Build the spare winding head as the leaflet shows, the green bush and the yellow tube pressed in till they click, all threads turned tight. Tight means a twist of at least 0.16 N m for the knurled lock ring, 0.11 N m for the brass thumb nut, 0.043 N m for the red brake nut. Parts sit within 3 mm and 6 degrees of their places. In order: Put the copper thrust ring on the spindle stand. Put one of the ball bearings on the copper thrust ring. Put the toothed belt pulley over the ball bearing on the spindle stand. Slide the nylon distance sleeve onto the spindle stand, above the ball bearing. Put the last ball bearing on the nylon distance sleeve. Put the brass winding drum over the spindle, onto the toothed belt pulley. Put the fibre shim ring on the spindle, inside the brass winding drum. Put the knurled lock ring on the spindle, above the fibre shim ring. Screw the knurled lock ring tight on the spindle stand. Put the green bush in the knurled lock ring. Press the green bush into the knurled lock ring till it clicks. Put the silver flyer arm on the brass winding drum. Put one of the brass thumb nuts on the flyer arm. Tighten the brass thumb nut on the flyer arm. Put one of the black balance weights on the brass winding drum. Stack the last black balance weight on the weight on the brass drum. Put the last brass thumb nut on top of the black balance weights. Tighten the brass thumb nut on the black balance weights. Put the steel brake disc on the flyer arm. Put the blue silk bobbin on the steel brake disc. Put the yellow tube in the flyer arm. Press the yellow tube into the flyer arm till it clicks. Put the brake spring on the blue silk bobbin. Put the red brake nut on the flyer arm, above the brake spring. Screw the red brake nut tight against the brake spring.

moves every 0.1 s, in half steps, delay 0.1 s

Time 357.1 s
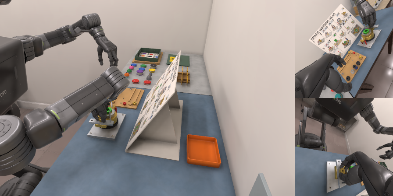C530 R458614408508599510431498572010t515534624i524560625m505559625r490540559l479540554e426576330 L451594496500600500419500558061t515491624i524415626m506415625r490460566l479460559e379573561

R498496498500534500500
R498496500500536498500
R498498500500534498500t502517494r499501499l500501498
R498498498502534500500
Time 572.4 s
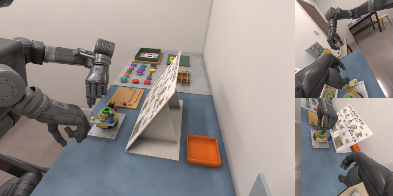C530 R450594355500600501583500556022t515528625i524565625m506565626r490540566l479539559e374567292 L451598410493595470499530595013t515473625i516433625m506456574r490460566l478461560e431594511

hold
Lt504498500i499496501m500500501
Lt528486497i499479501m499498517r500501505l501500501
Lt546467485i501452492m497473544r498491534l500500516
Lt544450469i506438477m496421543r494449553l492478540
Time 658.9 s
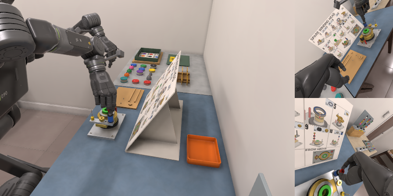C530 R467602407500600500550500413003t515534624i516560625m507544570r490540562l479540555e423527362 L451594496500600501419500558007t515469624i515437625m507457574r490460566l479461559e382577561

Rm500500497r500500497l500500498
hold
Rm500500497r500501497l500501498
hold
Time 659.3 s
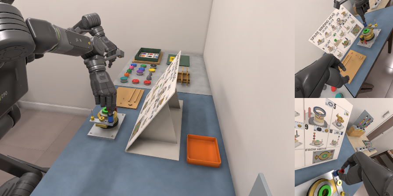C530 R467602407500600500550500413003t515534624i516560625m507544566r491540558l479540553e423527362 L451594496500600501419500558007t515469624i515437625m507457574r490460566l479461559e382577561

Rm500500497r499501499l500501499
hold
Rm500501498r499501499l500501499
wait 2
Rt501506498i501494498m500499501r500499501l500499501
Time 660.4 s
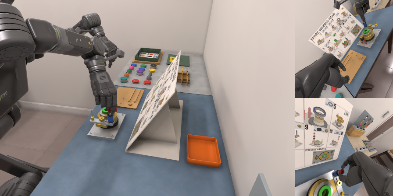C530 R467602407500600500550500413009t512530624i520564625m507544566r490540560l478541554e423527362 L451594496500600501419500558007t515469624i515437625m507457574r490460566l479461559e382577561

Rt492507500i507494500l500500501
Rt499508499i501493499m500500501r500500501l500500501
Rt507510499i496490498r500500501
Rt510511499i494488497m500500501
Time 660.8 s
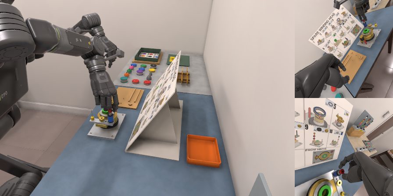C530 R467602407500600500550500413000t504538624i527556625m507544568r490540561l478540555e423527362 L451594496500600501419500558007t515469624i515437625m507457574r490460566l479461559e382577561

Rt511507500i496492498m500500501r500500501l501500501
Rt510507499
Ri496493497
Rt509508498
Rt510508497i496492496m500500501
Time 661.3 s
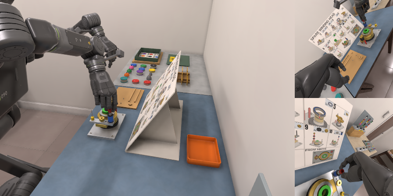C530 R467602407500600500550500413000t507538625i524556626m507544569r490540562l479540556e423527362 L451594496500600501419500558007t515469624i515437625m507457574r490460566l479461559e382577561

Ri497492496
Rt511509497i497492496
Rr500500501
Ri498491496
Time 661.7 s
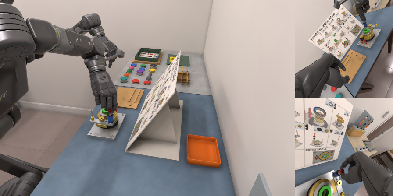C530 R468602407500600500550500414000t508536624i521557625m507544570r490541562l479540556e423527362 L451594496500600501419500558007t515469624i515437625m507457574r490460566l479461559e382577561

Rt505498500i499503500
Rt504495500i500505500
Rt503495500i501506500
Rt499498500i503503500
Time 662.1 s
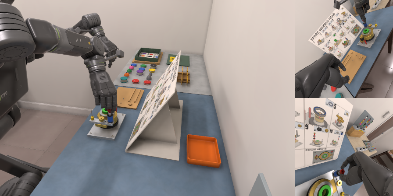C530 R467602407500600500550500414005t511532624i520561625m507544570r490540563l479540556e423527362 L451594496500600501419500558007t515469624i515437625m507457574r490460566l479461559e382577561

Rt494501500i505500500
Rt492504500i507496500
Rt493505500i506495500
Rt498506500i502494500
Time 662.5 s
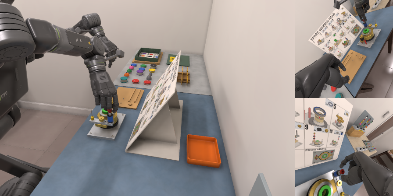C530 R467602407500600500550500413004t504533624i527561625m507544570r490540563l479540556e423527362 L451594496500600501419500558007t515469624i515437625m507457574r490460566l479461559e382577561

Rt505509500i497492499
Rt509511499i494489497
Rt511508499
Rt510507499i497493498
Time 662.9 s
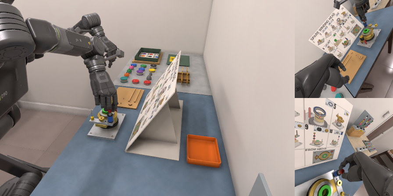C530 R467602407500600500550500413000t505538625i525555625m507544570r490540563l479540556e423527362 L451594496500600501419500558007t515469624i515437625m507457574r490460566l479461559e382577561

hold
Ri497493497
Rt509508498
hold
Rt510508498
Ri498493497
Ri497493497
Rt501500500i499502500
Rt499498500i501503500
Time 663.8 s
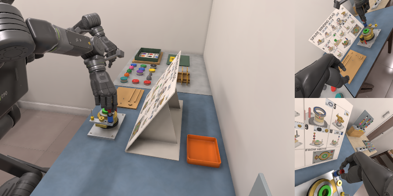C530 R467602407500600500550500414000t507536625i522556625m507544570r490540563l479540556e423527362 L451594496500600501419500558007t515469624i515437625m507457574r490460566l479461559e382577561

Rt498497500i503505500
hold
Rt498500500i503501500
Rt497502500i503498500
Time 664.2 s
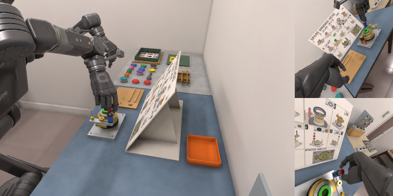C530 R467602407500600500550500413004t505534625i525561625m507544570r490540563l479540556e423527362 L451594496500600501419500558007t515469624i515437625m507457574r490460566l479461559e382577561

Ri503497500
Rt499503500i501497500
Rt503506499i498494499
Rt508510499i495490498
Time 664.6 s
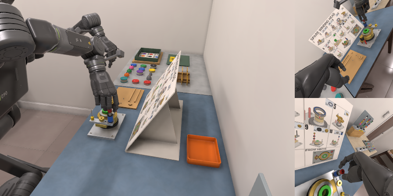C530 R467602407500600500550500413000t502536625i528557625m507544570r490540563l479540556e423527362 L451594496500600501419500558007t515469624i515437625m507457574r490460566l479461559e382577561

Rt510511498i494489497
Rt511507499i496493498
Ri497494497
hold
hold
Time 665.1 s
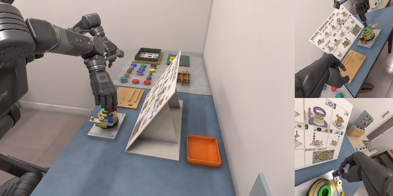C530 R467602407500600500550500413000t506537625i524555625m507544570r490540563l479540556e423527362 L451594496500600501419500558007t515469624i515437625m507457574r490460566l479461559e382577561

Ri498493498
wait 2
Ri498493497
hold
Rt506509498
Rt501503499i502498499
Rt497498500i504503500
Ri503504500
Rt501495500i499506500
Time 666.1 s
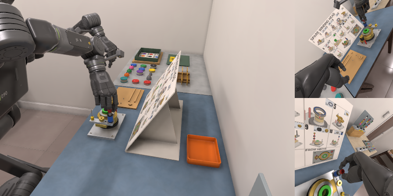C530 R467602407500600500550500413000t504536625i526557625m507544570r490540563l479540556e423527362 L451594496500600501419500558007t515469624i515437625m507457574r490460566l479461559e382577561

Rt506495500i494506500
Rt510495500i491505500
Rt499500500i501500500
Rt501500500i499500500m500500502
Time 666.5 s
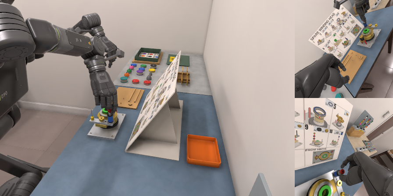C530 R467602407500600500550500413008t511531625i520564625m507544570r490540563l479540556e423527362 L451594496500600501419500558007t515469624i515437625m507457574r490460566l479461559e382577561

Rt505498499i495501500m499500505r500500502l500500502
hold
Rt504499500i496500500r500500502
R496500499l500499501
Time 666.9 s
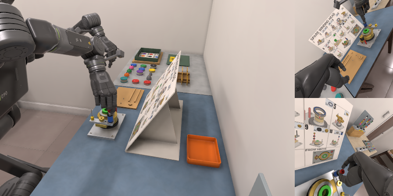C530 R467602407500600500550500413009t515530624i516564625m506544574r490540565l479540558e423527362 L451594496500600501419500558007t515469624i515437625m507457574r490460566l479461559e382577561

R495500497t500503500i499498500l500499501
Rt500505500i500496500
Rt500505500i500496500
R498498498t500502500i500495500
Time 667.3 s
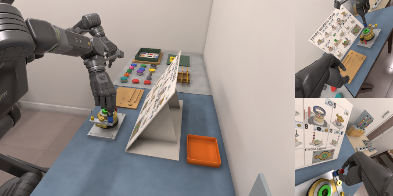C530 R467602407500600500550500413005t515533625i516561625m506544574r490540566l478539559e423527361 L451594496500600501419500558007t515469624i515437625m507457574r490460566l479461559e382577561

Ri500499500
R498498498t500507498i501494498m500500499r500500499
Rt501512496i502489496m500500497r500500497l501500498
Rt501515495i502486495
Ri502487495m500500497r500500497l501501497
Ri502486495m500500497r500500497
Rm500500497l500500498
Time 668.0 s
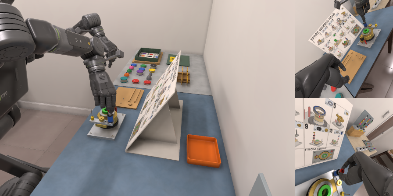C530 R467602407500600500550500413002t515535624i516559625m506544572r490540563l479540557e423527362 L451594496500600501419500558007t515469624i515437625m507457574r490460566l479461559e382577561

Rm500500497r500500497l500500498
hold
Rm500500497r500501497l500501498
hold
Rm500500497r500501498l500501498
R498498498500506500500
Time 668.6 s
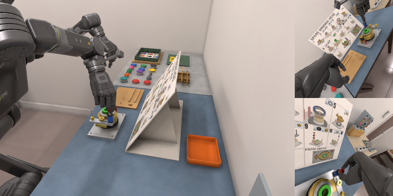C530 R467602407500600500550500413003t515534624i516559625m506545566r490541558l478541553e423527362 L451594496500600501419500558007t515469624i515437625m507457574r490460566l479461559e382577561

R498498498500514500500m500500497r499501499l500501498
R498498498500518500500
R500496498500518500500
R498498498500520500500r500501499
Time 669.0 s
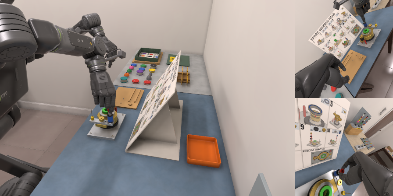C530 R467602407500600500543500410002t515535624i516559625m506545563r490542556l478542551e423528363 L451594496500600501419500558007t515469624i515437625m507457574r490460566l479461559e382577561

R498498498500520500500
R498498498500520500500
R500498498500518500500
R498496498500514500500
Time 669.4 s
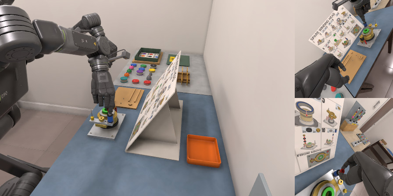C530 R467602407500600500530500405002t513535624i516559625m506545563r490543556l478542550e424529366 L451594496500600501419500558007t515469624i515437625m507457574r490460566l479461559e382577561

hold
Rt504514496
hold
hold
Rt505514495
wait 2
R499496496
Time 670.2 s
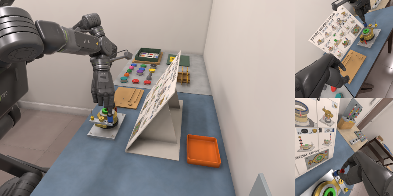C530 R467602407500600500524500403002t513535624i516559625m506545563r490543556l478542550e425529367 L451594496500600501419500558007t515469624i515437625m507457574r490460566l479461559e382577561

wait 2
R498496498502508500500
R498496498500516500500t506514496i502488496e500500512
R498496498500520500500
R498496498500518500500
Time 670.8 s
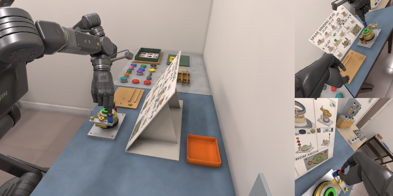C530 R467602407500600500519500402002t513534624i516559625m506545563r490543556l478542550e425530367 L451594496500600501419500558007t515469624i515437625m507457574r490460566l479461559e382577561

R498496498500512500500
hold
hold
Rt505511497i501490497
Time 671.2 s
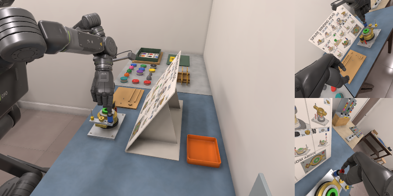C530 R467602407499600500511500401003t513534624i516560625m506545563r490543556l478542550e425530369 L451594496500600501419500558007t515469624i515437625m507457574r490460566l479461559e382577561

Rt502504499i500497499
Rt500499500i500501500
Rt500499500i500501500
Rt501498500i500502500
Rt501498500i500502500
Rt501498500i500502500
Rt500498500m500500502r500499501l500499501
Rt501498500m500497504r500499502l501497503
Rt501499500i499501500m500499507r500498506l500499504
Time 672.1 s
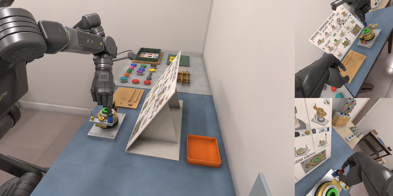C530 R467602407499600500511500401009t513530624i516563626m506544564r490542556l478541551e425530369 L451594496500600501419500558007t515469624i515437625m507457574r490460566l479461559e382577561

Rm500500505r500499504l501498504
Rt501500500m500500503l501499505
Rm500500502r500500502
Rm500500502l500501503
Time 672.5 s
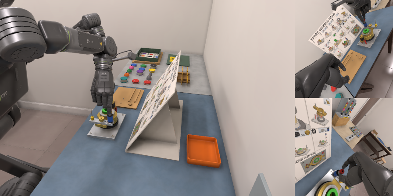C530 R467602407499600500511500401009t515530624i515564626m506543570r490541561l479539557e425530369 L451594496500600501419500558007t515469624i515437625m507457574r490460566l479461559e382577561

Rm500500502r500500502l500500502
Rm500500502r500500502
R497498496500492498500m500500502r500500502
R497500496500478498500r500500502
R498498498502466500500m500501502r500500502
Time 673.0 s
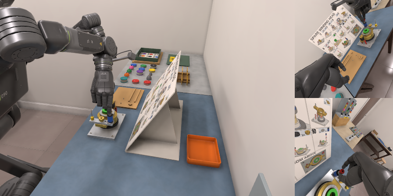C530 R467602407500600500512500401009t515530624i515565626m506542572r490541564l478539559e425530369 L451594496500600501419500558007t515469624i515437625m507457574r490460566l479461559e382577561

R498498498502460500500
R500498498500460500500e490488479
R498498498500462500500
R498498498500462500500
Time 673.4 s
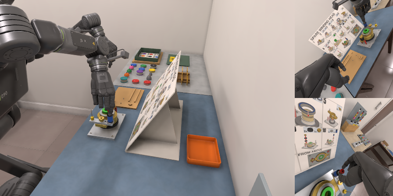C530 R467602407500600500538500407009t515530624i515564626m506543574r490540566l479539559e423528364 L451594496500600501419500558007t515469624i515437625m507457574r490460566l479461559e382577561

R498498498500462500500
R498498498500460500500t500502499i500496499
R498498498500460500500t501507498i501492498m500500498r500500498l500500499
R497498496500470500500t500502500i500497500m499500500r500499500l501500500
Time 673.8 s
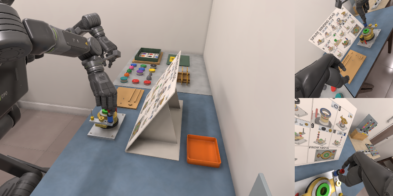C530 R467602407500600500562500421008t515530624i515564625m506543574r490540566l479539559e422527359 L451594496500600501419500558007t515469624i515437625m507457574r490460566l479461559e382577561

Rt500506499i501493498m500500499r500500499l500500499
R498498498502496500500t501512497i502488496m500500497r500500497l501500497
Rt501509497i502491497
Rt501507498i501493498m500500497r500500497
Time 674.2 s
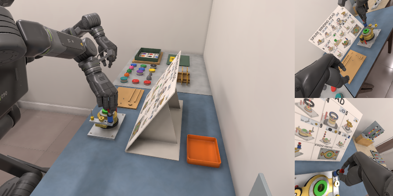C530 R467602407500600500572500431003t515533624i516560625m506543572r490540564l479539558e421527355 L451594496500600501419500558007t515469624i515437625m507457574r490460566l479461559e382577561

Rt501505498i501494498m500500497r500500497l501501498
Rt501506499m500500497l501501498
Rm500500497r500500497l500500498
Rm500500497l500500498
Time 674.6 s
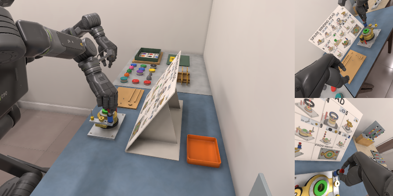C530 R467602407500600500572500431004t515533623i516560625m506544568r490540560l479540555e421527355 L451594496500600501419500558007t515469624i515437625m507457574r490460566l479461559e382577561

hold
Rm500500497r500501498l500501498
hold
hold
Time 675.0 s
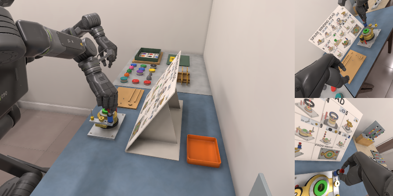C530 R467602407500600500572500431003t515534624i516560625m507544564r490541558l479540552e421527355 L451594496500600501419500558007t515469624i515437625m507457574r490460566l479461559e382577561

Rm500501499r499501499l500501499
hold
R500500498
Rr500502499
hold
Rt501507498i501493498
Rt501508498i501492498
Rt501510497i501490497
R500498498500502500500t502513496i502487496
R500498498500506500500t502515495i502486495
R502500498500510498500t503517494i503485494e501496514
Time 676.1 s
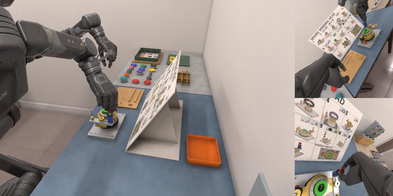C530 R467602407499600500572500430003t515534624i516560625m507545563r490543556l478541551e421527355 L451594496500600501419500558007t515469624i515437625m507457574r490460566l479461559e382577561

R502500498500514498500t503514495i502487495
R502498498500516500500t503515495i502486495
R500498498500522500500t503513496i502488496
R500498498500526500500t504515495i502486495
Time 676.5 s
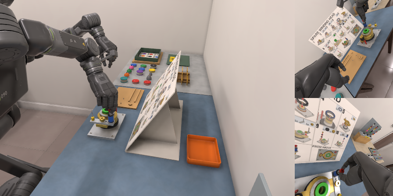C530 R467603407500600500565500424002t514534624i516559624m507545563r490543556l478541551e422527357 L451594496500600501419500558007t515469624i515437625m507457574r490460566l479461559e382577561

R500498498500526500500t504516494
R500498498500526500500t505516494
R498498498500526500500
R497498496500528500500
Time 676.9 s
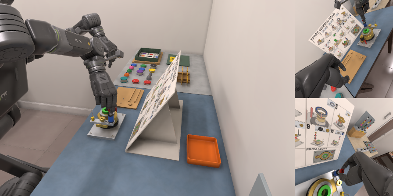C530 R468603407500600500551500414003t514534623i516559624m507545563r490543556l478541551e423528361 L451594496500600501419500558007t515469624i515437625m507457574r490460566l479461559e382577561

R499498496500528500500t505513496i502489496
R499498496500526500500t504511497i501492498e504502522
R498498498500526500500t505513496i502490497
R498498498500520500500t506515495i502488496
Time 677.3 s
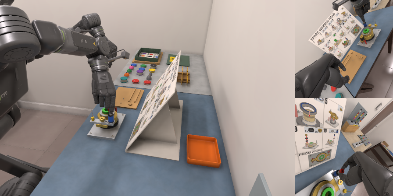C530 R468603407500600500533500406003t514534624i516559624m507545563r490543556l478541551e424529365 L451594496500600501419500558007t515469624i515437625m507457574r490460566l479461559e382577561

R498500498500510500500t506516494i502487495
Rt506518494i502485495
hold
hold
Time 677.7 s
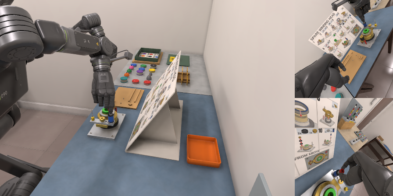C530 R467603407500600500524500403002t514535624i517559625m507545563r490543556l478541551e424529367 L451594496500600501419500558007t515469624i515437625m507457574r490460566l479461559e382577561

hold
Rt505513496i501489496
Rt501505499i500496499
Rt500499500i500501500
Rt500499500i500501500
Rt501499500i500502500
Rt501498500i500502500
Rt501498500i500503500
Ri500502500
Rt500499500i499502500m500498503r500498504l500500503
Rt501499500m500498507r500499503l500499503
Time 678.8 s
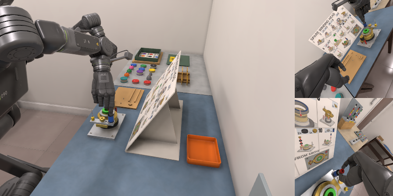C530 R467603407500600500524500403008t514531624i516563625m507545563r490543556l478541551e424529367 L451594496500600501419500558007t515469624i515437625m507457574r490460566l479461559e382577561

Ri499501500m500499506r500498506l501498506
Rt501499500m500502505r500500504l500499503
Rm500501504r500500504l500500503
Rm500500504r500500502l500500502
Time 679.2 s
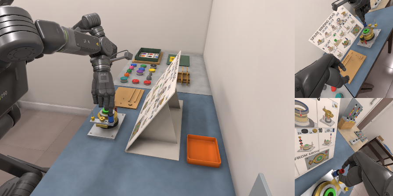C530 R467603407500600500524500403009t515530624i515565625m507543570r490541562l478540556e424529367 L451594496500600501419500558007t515469624i515437625m507457574r490460566l479461559e382577561

R499490496m499500502r500500502
R499476496m499500502r500500502l501500501
R495462493500496500500t500493500i500506500m500500501l501500501
R487454486500486500500t500488501i500512500r500499501
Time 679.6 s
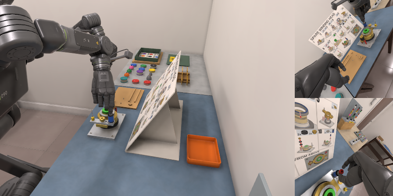C530 R468601406500600500524500403010t515529624i515565625m506543573r490541565l478540558e424528366 L451594496500600501419500558007t515469624i515437625m507457574r490460566l479461559e382577561

R477456476500472500500t500484500i500516500r500499501l500499501
R469462467500460500500t500486500i500514500
R464470460500452500500e460472426
R464472458502448500500e456478419
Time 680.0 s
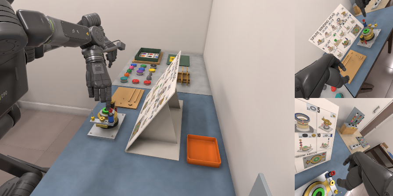C530 R464593402500600500541500409034t515514624i515581625m506543574r490540566l479539559e419523358 L451594496500600501419500558007t515469624i515437625m507457574r490460566l479461559e382577561

R464474458500448500500
R464474460500450500500
R467476463500456500500
R474478468500464500500
